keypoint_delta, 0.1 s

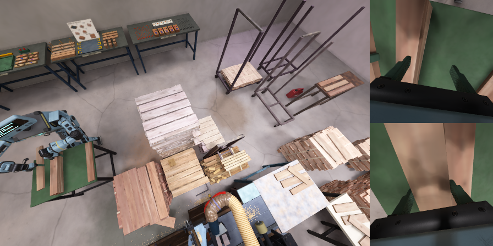R -1668 1572 110, 14 99 9, 89 -17 43, 76. L -1499 1555 217, -20 97 -9, 90 22 38, 90. Base. Camera 1716, 2 92 40, 100 -2 0

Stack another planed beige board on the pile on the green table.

R555495480492493494477510484 L520491550483503496486489497 B500500500
